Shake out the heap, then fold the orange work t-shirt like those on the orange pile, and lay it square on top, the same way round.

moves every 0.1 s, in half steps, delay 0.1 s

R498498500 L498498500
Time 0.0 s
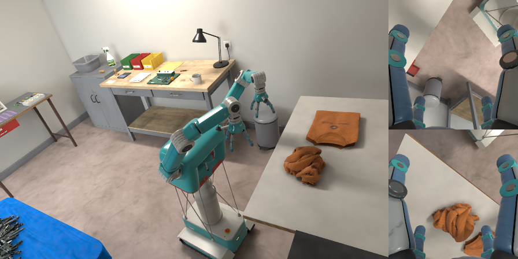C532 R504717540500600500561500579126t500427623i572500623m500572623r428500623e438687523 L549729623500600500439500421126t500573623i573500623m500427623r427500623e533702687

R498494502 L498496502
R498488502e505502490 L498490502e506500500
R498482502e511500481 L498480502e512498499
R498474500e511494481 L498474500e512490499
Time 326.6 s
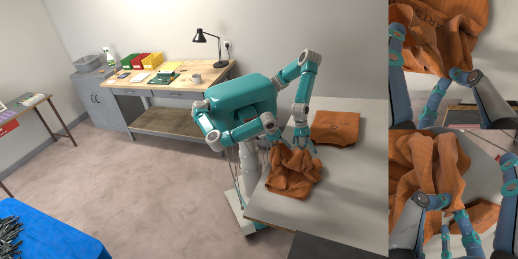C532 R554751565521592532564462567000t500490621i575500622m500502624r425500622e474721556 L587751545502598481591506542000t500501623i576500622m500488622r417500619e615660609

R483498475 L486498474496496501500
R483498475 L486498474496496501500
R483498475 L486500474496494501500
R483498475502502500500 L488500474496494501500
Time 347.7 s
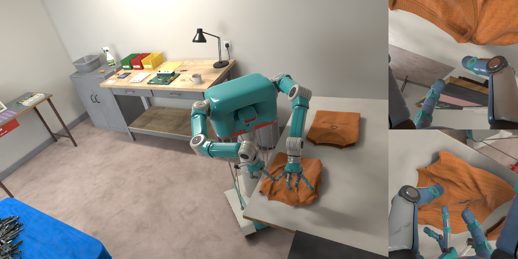C532 R522760523521595523572469562037t500475624i596500608m500525623r407500611e453721554 L561770502482586453573544553035t500524623i596500608m500476623r404500608e596693588

L520476526505508497500
L524476529503506495500
L527476533503506495500
L528476536503508497500
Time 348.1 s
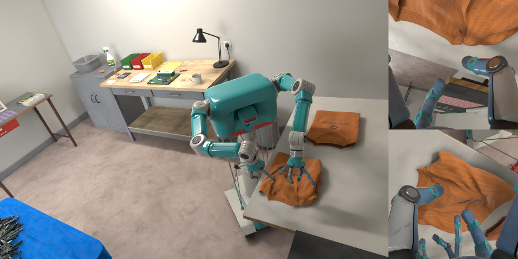C532 R522760523521595523572469562037t500475624i596500608m500525623r407500611e453721554 L566766508482588457577540550035t500524623i596500608m500476623r404500608e602686591

L532478537503508497500
L534480537505506495500
L536478538505506495500
L539478541503508495500
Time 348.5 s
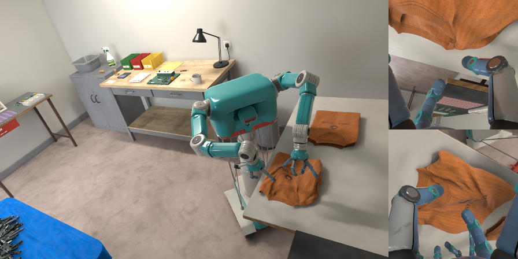C532 R522760523521595523572469562037t500475624i596500608m500525623r407500611e453721554 L573762516483590460580536547035t500524623i596500608m500476623r404500608e609679595

L541478543503508497500
L542480545503506497500
L544480546503506495500
L546482548505508495500
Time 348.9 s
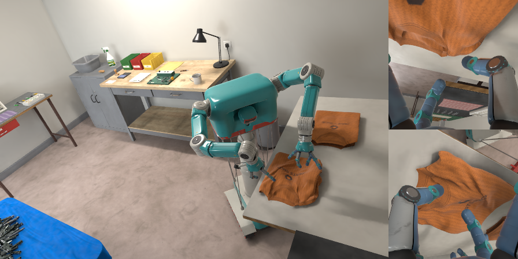C532 R522760523521595523572469562037t500475624i596500608m500525623r407500611e453721554 L582758525483591463584533544035t500524623i596500608m500476623r404500608e618672602

L544482546505508495500
L530488530
L510494511
hold
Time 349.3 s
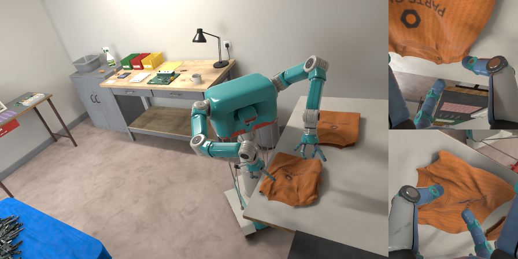C532 R522760523521595523572469562037t500475624i596500608m500525623r407500611e453721554 L590756533484593466586530541035t500524623i596500608m500476623r404500608e623669607

hold
hold
B499500494
B496500484
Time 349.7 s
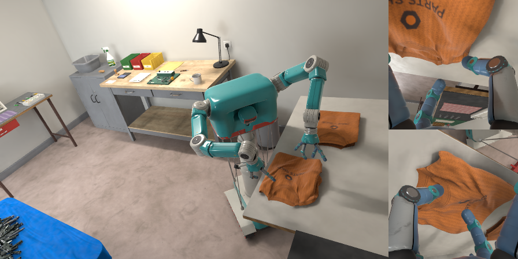C532 R522760523521595523572469562037t500475624i596500608m500525623r407500611e453721554 L590756533484593466586530541035t500524623i596500608m500476623r404500608e623669607

B493500472
B491499461
R497496504 L498496502 B489498451
L496498499 B486497441
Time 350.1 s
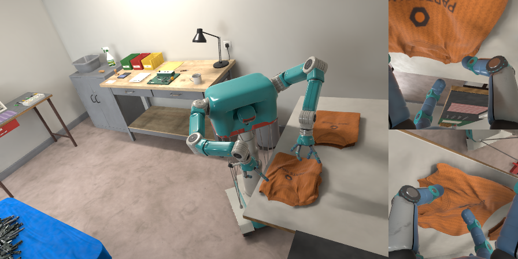C532 R511760527523595521577469556037t500475624i596500608m500525623r407500611e443721565 L579756531481593468589530534035t500524623i596500608m500476623r404500608e618669600

R498498500 B484495431
R498496502 B483494420
L500496502 B482492410
R498498500 B481491404
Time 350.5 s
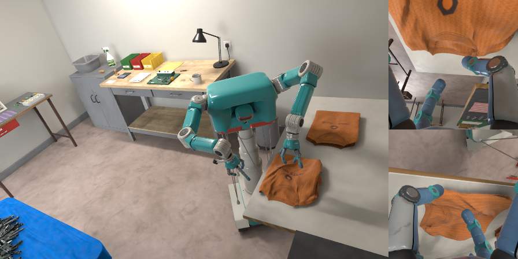C532 R490760536526595517585469543037t500475624i596500608m500525623r407500611e429721586 L558756530476593471594530519035t500524623i596500608m500476623r404500608e607669591

R498498500 L498498500 B480489398
L498498502 B479486397
B480483400
B480481402
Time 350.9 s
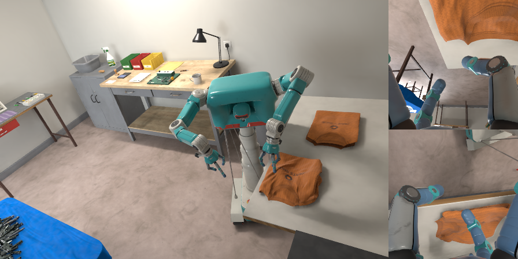C532 R465760553530595511592469524037t500475624i596500608m500525623r407500611e417721615 L530756532471593477596529498035t500524623i596500608m500476623r404500608e591669581

B482478407
B483476415
B485473426
B487471435
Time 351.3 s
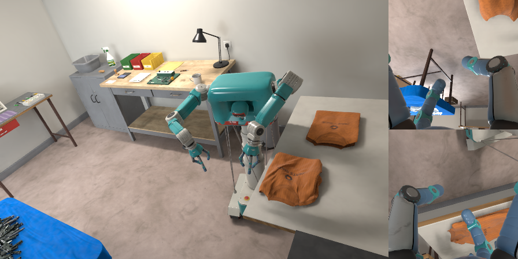C532 R447760570531595505595469506037t500475624i596500608m500525623r407500611e411721639 L507756537467593483594529480035t500524623i596500608m500476623r404500608e576669574

R500498500 B489469448
L500498500 B491467466
R504498500 B492466478
L505496502 B486465487
